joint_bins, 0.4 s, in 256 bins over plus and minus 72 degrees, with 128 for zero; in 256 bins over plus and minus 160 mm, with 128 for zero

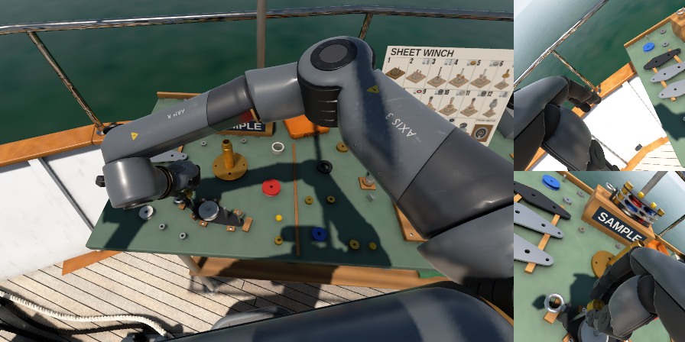R joints 93 13 -91 85 -118 91 -56, 459 115 98, 0 0 -100, 87 -50 0, 13, tips 17 33 123, 25 61 125, 6 63 124, -13 42 57. L joints -14 64 46 133 76 -95 20, 412 445 338, 0 0 -100, -100 0 0, 96, tips 17 13 122, 29 -106 123, 6 -107 125, -13 -40 67. Torso joints 715. Base. Head -10 54. Camera 122 -13 610, 58 -10 -81, -17 -99 0

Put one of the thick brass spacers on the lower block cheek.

127 127 126 126 127 126 128 1 128 128 128 128 128 128 128 128 128 128 128 128 128 128 128 128 128 128 128 255 128 128 128 128 128 128 128 128 128 128 128 128 128 128 128 128 128 128
